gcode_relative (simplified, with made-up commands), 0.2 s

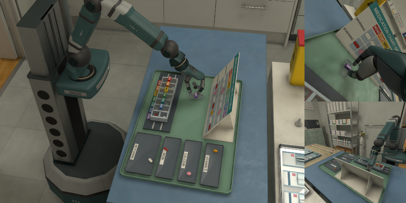R 622 -75 45, 1 -16 -99, 100 6 0, 11, tips 15 29 124, 15 65 125, 6 44 74. Base. Camera 780 -1377 1275, -19 69 -70, 97 23 -3

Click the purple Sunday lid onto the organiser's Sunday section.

G91 G1 X5.2 Y1.9 Z-6.8 A-2.0 B0.1 C3.0 S11.3
